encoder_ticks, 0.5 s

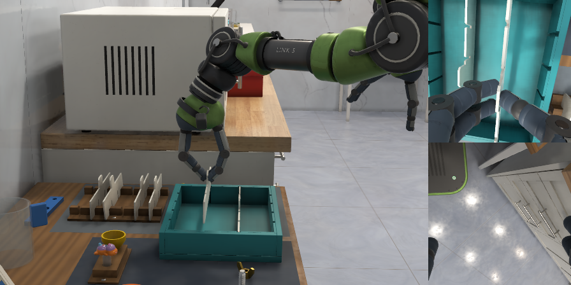R joints -4 -45 134 0 -110 -1, 195 -212 191, 34 3 -94, 94 8 34, 126, tips 0 -75 146, 12 74 147, -12 74 147. L joints -3 -24 112 -25 -64 -134, 335 244 120, -11 -3 -99, 79 60 -11, 0, tips 0 6 144, 12 -8 146, -12 -8 146. Torso joints 816. Base. Camera -377 1083 470, 62 -74 -25, -77 -64 1
2000,1541,3577,2047,796,2041,126,0,-75,146,12,74,147,-12,74,147,2013,1779,3318,1763,1315,518,0,0,6,144,12,-8,146,-12,-8,146,816,0,0,2048

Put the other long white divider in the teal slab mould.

2000,1541,3577,2047,796,2040,126,0,-75,146,12,74,147,-12,74,147,2013,1785,3294,1763,1336,524,0,0,-11,135,12,8,138,-12,8,138,816,0,0,2048
